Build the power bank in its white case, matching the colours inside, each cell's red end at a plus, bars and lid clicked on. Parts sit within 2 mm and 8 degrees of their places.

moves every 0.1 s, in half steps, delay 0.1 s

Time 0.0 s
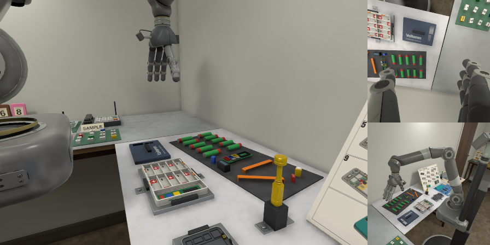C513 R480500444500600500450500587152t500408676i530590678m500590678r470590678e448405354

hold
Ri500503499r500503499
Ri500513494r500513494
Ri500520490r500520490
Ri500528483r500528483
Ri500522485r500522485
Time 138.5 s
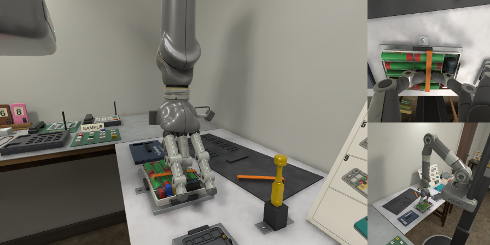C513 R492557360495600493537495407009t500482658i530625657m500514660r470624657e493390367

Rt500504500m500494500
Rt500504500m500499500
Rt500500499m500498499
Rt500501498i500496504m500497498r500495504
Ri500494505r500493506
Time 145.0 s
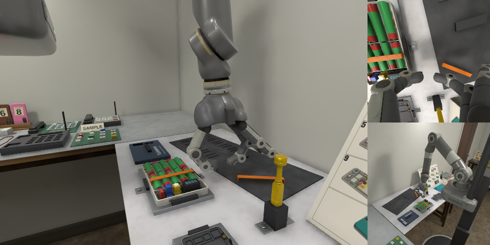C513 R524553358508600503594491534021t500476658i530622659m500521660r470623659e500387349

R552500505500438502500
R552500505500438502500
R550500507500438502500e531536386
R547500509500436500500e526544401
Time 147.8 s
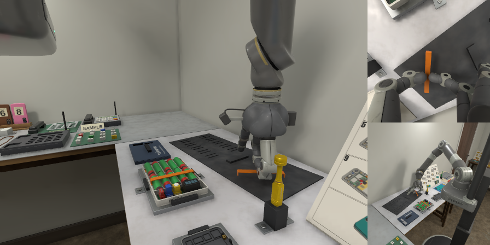C513 R544556361501600506512494599003t500483658i530617664m500510660r470616664e512404312

R421482518500478502500e486462520
R394494525498474502500i500497502r500496503e486464542
R377498528498472500500i500498502r500496503e484462566
R373500530500474500500
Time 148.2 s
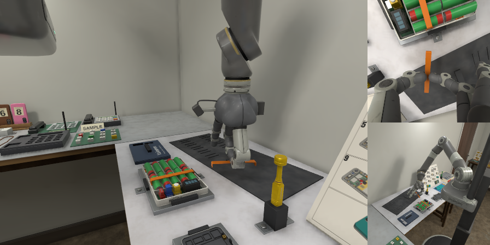C513 R522553367500600505492495600003t500483658i530612667m500510660r470614666e508395322

R377500526500476502500
R386500524500476502500e480480574
R392500523500476500500i500501499r500499501e492498541
R403502521500478500500
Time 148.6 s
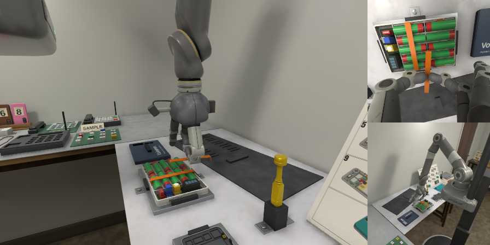C513 R496553372499600505474495596003t500483658i530611668m500510660r470613667e505391337

R424506517500480502500
R449508511500484502500i500499501r500502499
R477510506
R494510501i500498501r500503497
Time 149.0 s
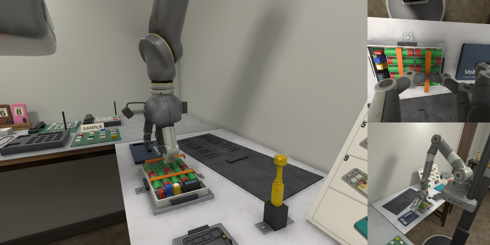C513 R484555375498600505463495593003t500483658i530612668m500510660r470614666e507394340

R500506500502498500500i500501499
hold
R500500500500500500500i500500499
hold
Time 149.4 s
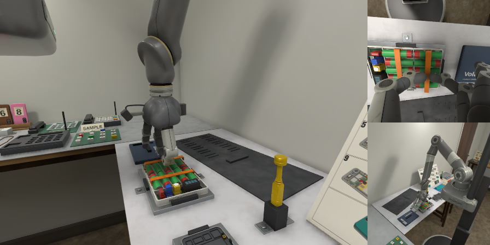C513 R484555375498600505462494592003t500483658i530611667m500510660r470611668e507396339

R500502500
R500508498499500496500
R500514500
R500514500498500498500
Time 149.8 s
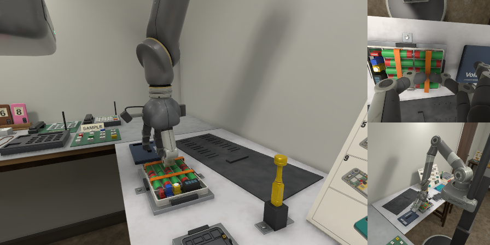C513 R484557375500600505462495592003t500483658i530610667m500510660r470610669e508398339

R500508500
R500504500
hold
hold
